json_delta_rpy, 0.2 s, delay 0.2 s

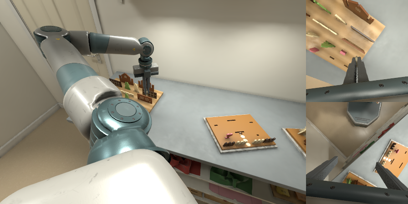R 601 -24 300, 0 0 -100, 0 100 0, 128. L 260 651 134, -1 0 -100, 99 -11 -1, 5. Base. Head 69 43. Camera 84 81 604, 26 68 -68, 93 -36 0

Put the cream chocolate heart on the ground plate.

{"left": {"position": {"x": 33.3, "y": -30.4, "z": -3.2}, "rotation": {"roll": 0.2, "pitch": 0.3, "yaw": -8.2}, "grip": 0.00}}
